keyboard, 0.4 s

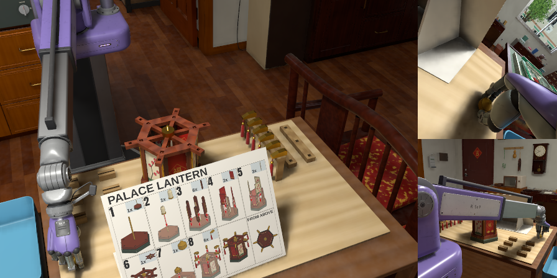R -351 979 691, 0 100 0, 25 0 -97, 23, tips 15 28 121, 24 65 123, 6 66 122, -8 30 74, -17 31 66. Base. Camera 1803, 0 64 77, 100 1 0

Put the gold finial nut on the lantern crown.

> r5 x15 index 0 -1 0 ring 0 -1 -4 little 0 -1 -5
